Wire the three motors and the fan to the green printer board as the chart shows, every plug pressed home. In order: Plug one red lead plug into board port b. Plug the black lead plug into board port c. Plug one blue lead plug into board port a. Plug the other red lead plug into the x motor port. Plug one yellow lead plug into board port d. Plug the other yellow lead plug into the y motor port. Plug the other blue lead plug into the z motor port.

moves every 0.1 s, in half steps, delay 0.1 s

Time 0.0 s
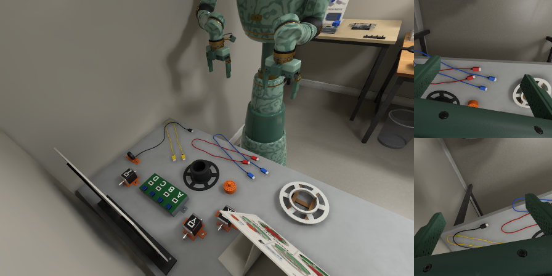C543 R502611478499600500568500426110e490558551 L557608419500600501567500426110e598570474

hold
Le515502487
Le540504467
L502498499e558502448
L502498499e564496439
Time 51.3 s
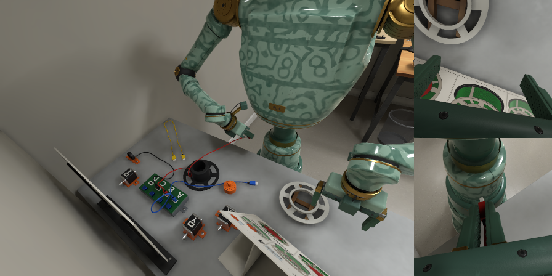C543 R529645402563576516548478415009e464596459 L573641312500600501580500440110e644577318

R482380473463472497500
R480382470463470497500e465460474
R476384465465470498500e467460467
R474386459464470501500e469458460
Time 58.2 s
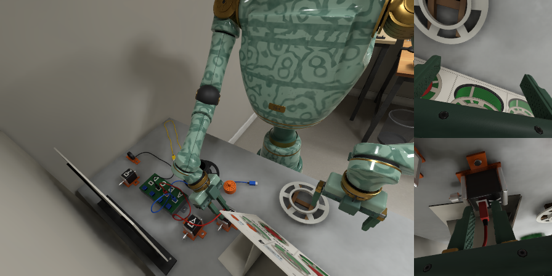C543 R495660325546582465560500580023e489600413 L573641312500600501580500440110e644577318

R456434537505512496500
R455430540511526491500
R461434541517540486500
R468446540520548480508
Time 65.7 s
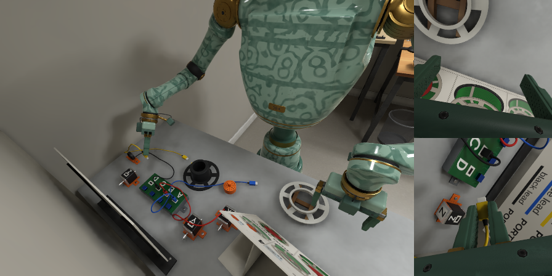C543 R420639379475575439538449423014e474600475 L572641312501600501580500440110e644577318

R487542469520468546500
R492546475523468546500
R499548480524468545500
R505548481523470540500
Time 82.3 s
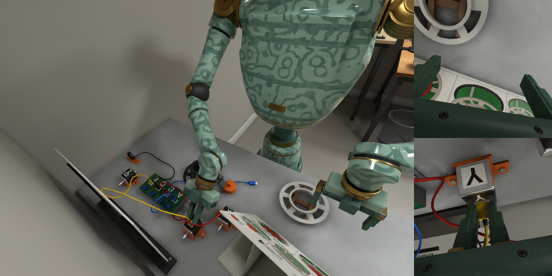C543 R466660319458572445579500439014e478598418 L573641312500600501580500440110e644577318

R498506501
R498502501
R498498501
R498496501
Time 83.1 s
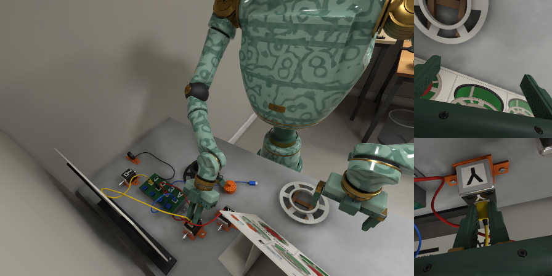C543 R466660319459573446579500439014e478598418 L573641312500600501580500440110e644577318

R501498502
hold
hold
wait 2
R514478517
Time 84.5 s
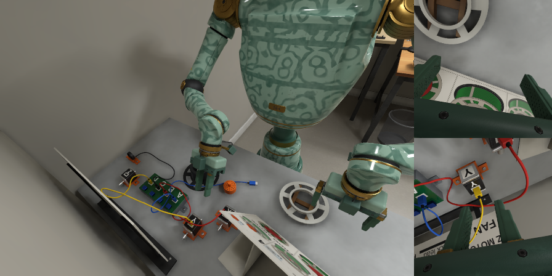C543 R481637333476583450569478431031e473600431 L573641312500600501580500440110e644577318

R577486548512526448500e519518513
R578500549514526449500
R578510549517526449500
R577520548521528451500
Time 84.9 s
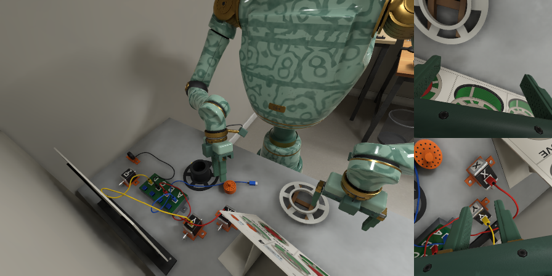C543 R496633343500591458543462418031e477604434 L573641312500600501580500440110e644577318

R575528546524528451500
R571536545528528453500
R566544541528526456500
R559552539531526459500
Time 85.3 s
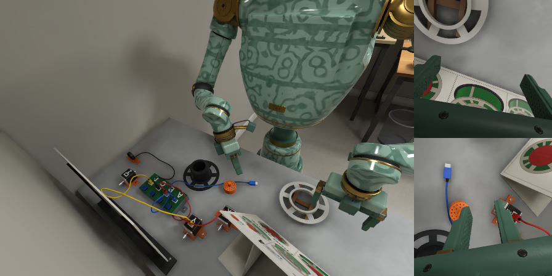C543 R510638351523592469516465408031e483608438 L573641312500600501580500440110e644577318

R552560534533526459500
R537570526533522462500
R524574516528520468500
R513570510519512482500
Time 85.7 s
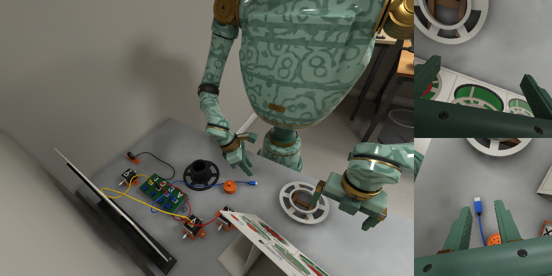C543 R522650359546587484489487401031e488611440 L573641312500600501580500440110e644577318

R504558505e526508497
R498534501
hold
hold
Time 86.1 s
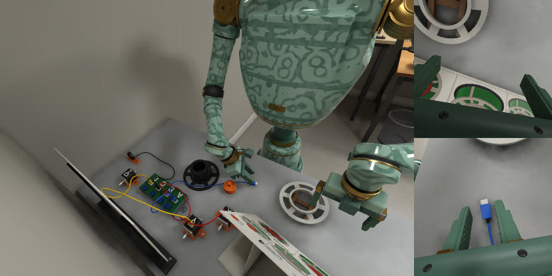C543 R524664361555583490482500402031e493612439 L573641312500600501580500440110e644577318

hold
R502512499
R502526499
R500528500501500502500
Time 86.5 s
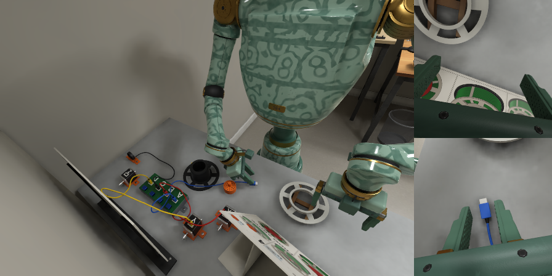C543 R524665360555583490482500402031e493612439 L573641312500600501580500440110e644577318

R498524501
R500518500
R501514502
R500512500
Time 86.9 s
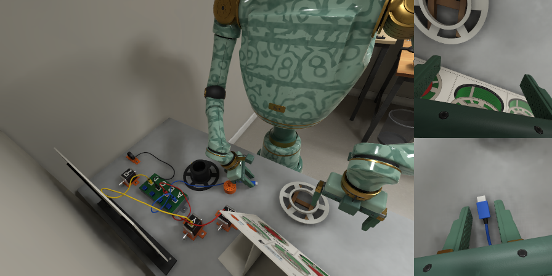C543 R524671360554583490482500402031e495613438 L573641312500600501580500440110e644577318

R500510500
hold
hold
hold
R500500500500500500468
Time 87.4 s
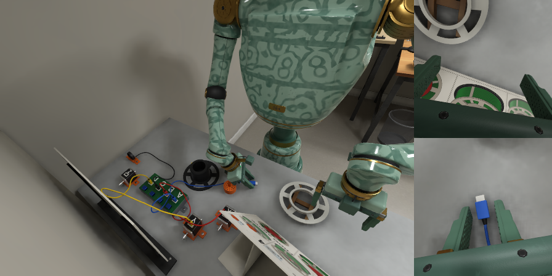C543 R524673360554583490482500402031e495613438 L573641312500600501580500440110e644577318

hold
hold
hold
hold
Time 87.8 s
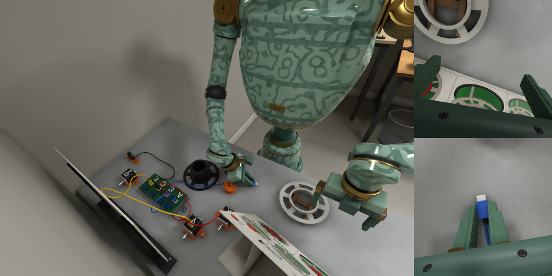C543 R524673360554583490482500402015e495613438 L573641312500600501580500440110e644577318

hold
R497468503498500501500
R493434504497500503500
R484404500488494510500
R476386499479488518500
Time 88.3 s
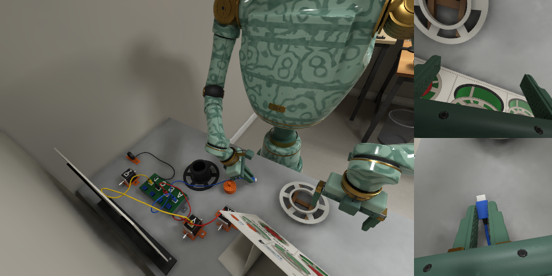C543 R523664361552584488482497402015e493612440 L573641312500600501580500440110e644577318

R467378501475486523500e453484516
R460378502475486523500e450478508
R450382506477484525500e442470502
R441388510476484528500e434464503
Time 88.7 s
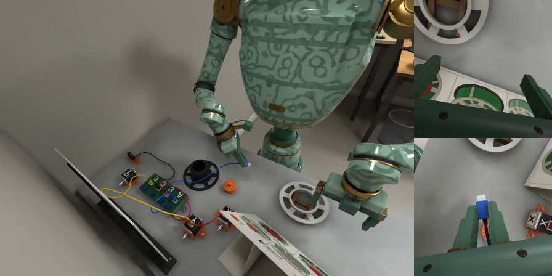C543 R515638361539589476494477403015e483609443 L573641312500600501580500440110e644577318

R430392517478484529500e430458507
R423398523479484528500e428450514
R414406528480484530500e430446525
R406414532482484531500e437444537
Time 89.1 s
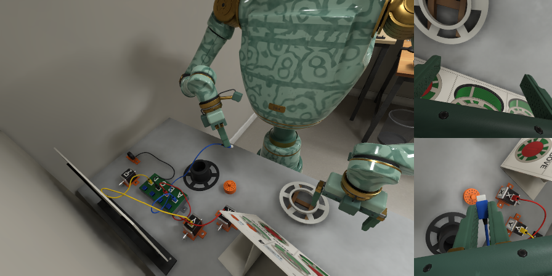C543 R500616365524591465511461408015e469600446 L573641312500600501580500440110e644577318

R400426537483486533500e447448552
R393436543483486533500e460454568
R385452547484486534500e474462582
R381464548486484536500e491472586
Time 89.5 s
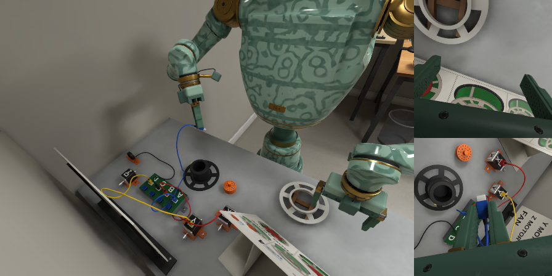C543 R481603371509589456527455415015e458590457 L573641312500600501580500440110e644577318

R380478546487486534500e508486584
R378490545488488536500e524500579
R373506541490488537500e541518565
R373518539491488539500e551534546
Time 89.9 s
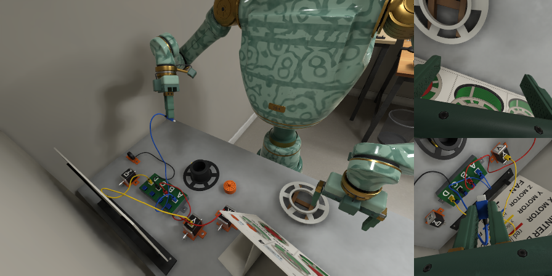C543 R453598382491584446549457425015e459586474 L573641312500600501580500440110e644577318

R374532533491488539500
R377544528492490540500
R381558517492492540500
R384568508494494539500
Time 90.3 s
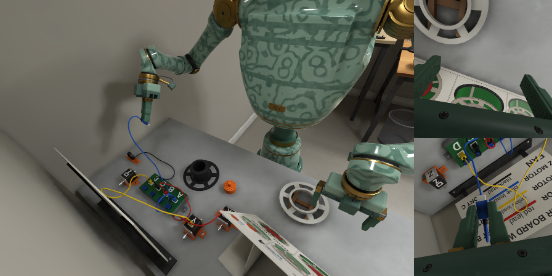C543 R427605389475575440566468432015e470594481 L573641312500600501580500440110e644577318

R392578496495494541500
R400584487496494542500
R411592478498494541500
R422598472499496540500
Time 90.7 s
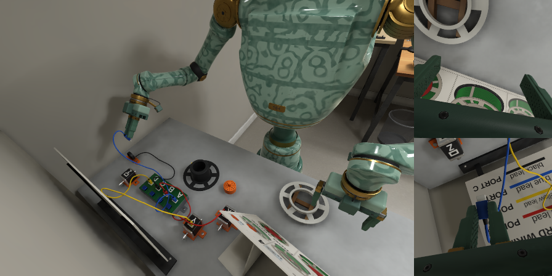C543 R405623387459564435577486437014e477602475 L572641312500600501580500440110e644577318

R435604469499498530500
R446608470500500518500
R466592479
R487570488
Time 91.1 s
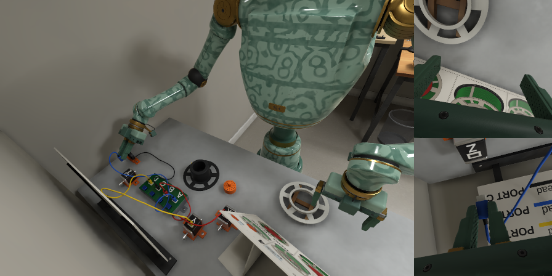C543 R393644380450556434580500439014e476604464 L572641312500600501580500440110e644577318

R496540495
R500514500500502500500
hold
hold
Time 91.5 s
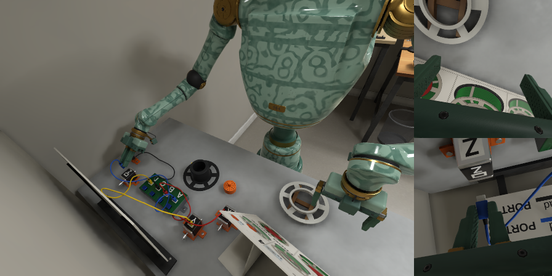C543 R392651379449556434579500439014e475604460 L573641312500600501580500440110e644577318

R499512496
R498524491
R498526491
R498524494
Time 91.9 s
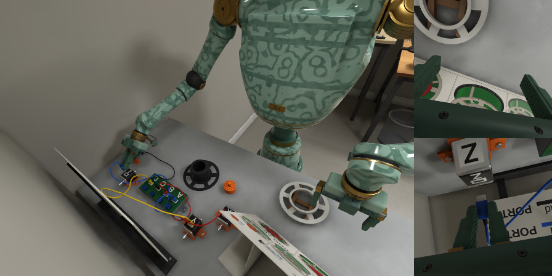C543 R392654377449556434579500439014e474604458 L573641312500600501580500440110e644577318

R499520498
R498516501
R501510502
R500502500
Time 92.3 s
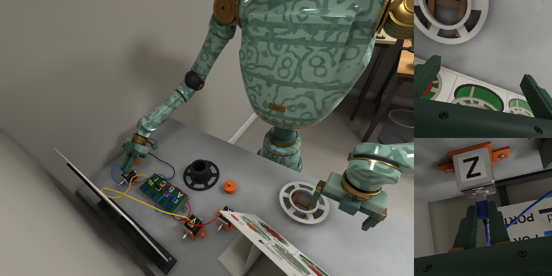C543 R391659377449556434579500439014e473603456 L572641312500600501580500440110e644577318

hold
hold
R501502502
R501506502
R501508502
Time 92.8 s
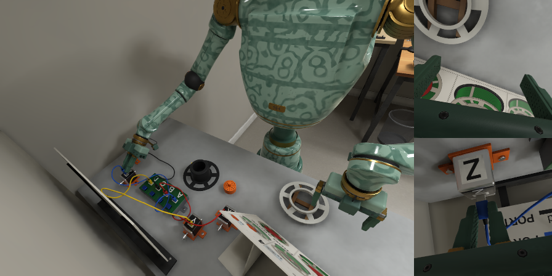C543 R391659377449556434579500439014e473603456 L573641312500600501580500440110e644577318

R501512502
R501516502
R501522502
R501526502
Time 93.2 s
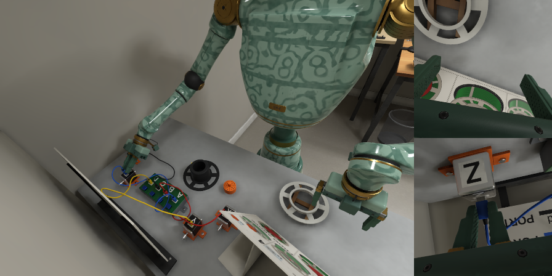C543 R392660377448554434579500439014e473603455 L573641312500600501580500440110e644577318

R501526502
hold
hold
R500512503
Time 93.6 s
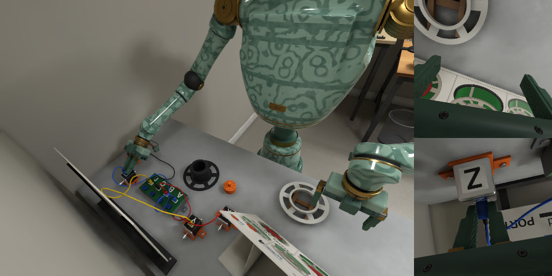C543 R392661377448554434579500439014e472603454 L573641312500600501580500440110e644577318

R501508502
R501504502
R501500502
hold
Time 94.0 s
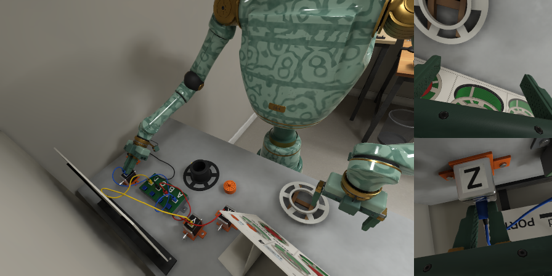C543 R391661377449555434579500439014e473603455 L573641312500600501580500440110e644577318

hold
R501500502502500499510
R501500502502500499509
hold
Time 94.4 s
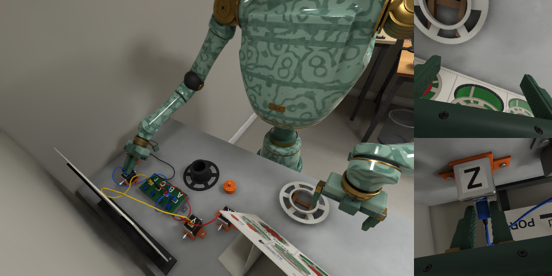C543 R392661377449556435579500439025e473603455 L572641312500600501580500440110e644577318

R500498500
hold
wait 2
R518484521e526516531
R537466544
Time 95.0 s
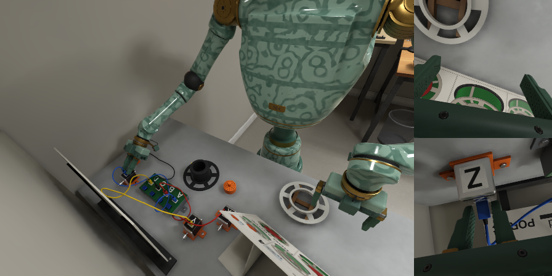C543 R392661377449556435579500439023e473603455 L573641312500600501580500440110e644577318

R550442563
R554418564
R541396546
R521384522498498501500e510490543
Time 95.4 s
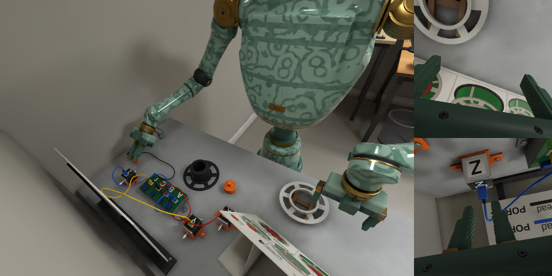C543 R401650389449556435579500438023e483607471 L573641312500600501580500440110e644577318

R507398505
R502426499
R500460500
hold
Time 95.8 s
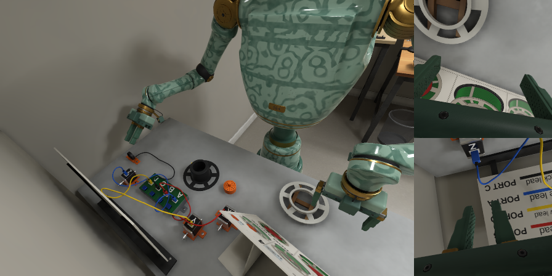C543 R403630391449556435579500439023e484605478 L573641312500600501580500440110e644577318

R500496500
hold
hold
hold
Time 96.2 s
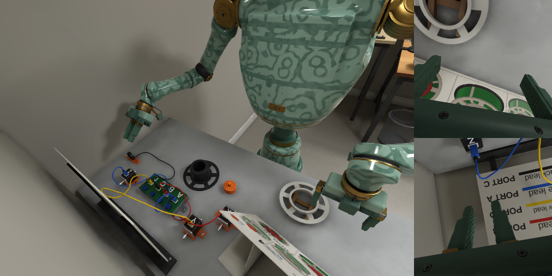C543 R403628392449556434579500439023e483605478 L572641312500600501580500440110e644577318

hold
hold
hold
hold
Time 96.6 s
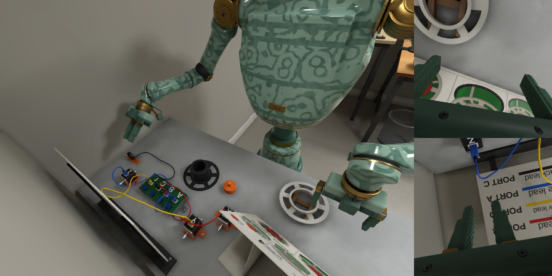C543 R403628392449556434579500439023e483605478 L573641312500600501580500440110e644577318

hold
hold
hold
hold
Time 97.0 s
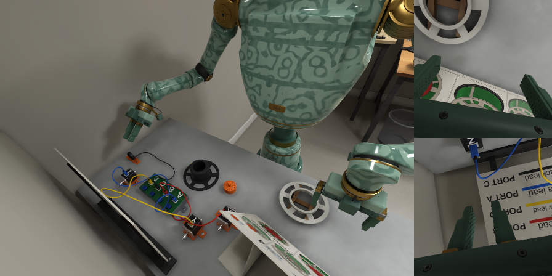C543 R403628392449556434579500439023e483605478 L573641312500600501580500440110e644577318

done
